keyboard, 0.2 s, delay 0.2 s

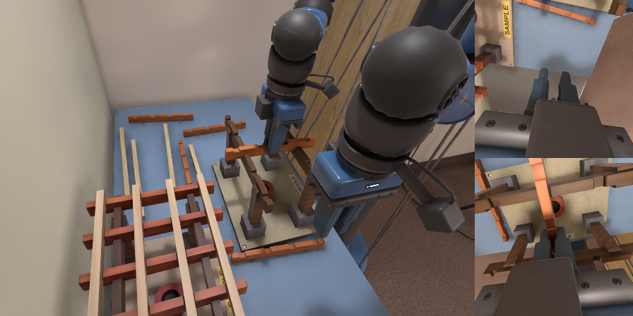R 103 364 444, -1 100 0, -30 0 95, 10. L 156 317 221, 0 100 0, 96 0 28, 18. Base. Camera 1299, 5 68 74, 100 -8 0

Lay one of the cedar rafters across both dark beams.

R> r2 x10
